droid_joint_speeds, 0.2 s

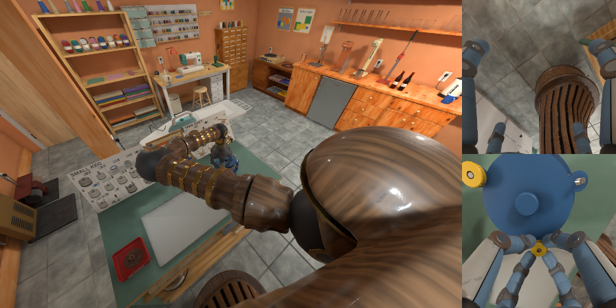R joints -32 81 111 96 -78 -71 137, 662 -383 1009, 0 0 -100, -91 42 0, 22, tips 0 -20 179, 21 0 178, 0 21 179, -21 0 178. L joints 2 -48 51 121 35 -87 150, 49 563 866, 0 0 -100, 97 23 0, 195, tips 0 110 179, 110 0 179, 0 -110 179, -110 0 179. Torso joints 546. Base. Head -36 46. Camera 98 -45 1792, 56 -41 -72, -59 -81 0

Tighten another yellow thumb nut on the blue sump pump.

[-0.01, -0.02, -0.03, 0.01, 0.02, -0.03, 0.06, 0.88, 0.000, -0.017, 0.006, 0.015, 0.000, 0.005, 0.000, 0.016, 0.006, -0.011, 0.001, 0.005, 0.00, 0.00, 0.00, 0.00, 0.00, 0.00, 0.00, 0.00, 0.000, 0.000, 0.000, 0.000, 0.000, 0.000, 0.000, 0.000, 0.000, 0.000, 0.000, 0.000, -0.001, 0.000, 0.000, 0.00, 0.00, 0.00]
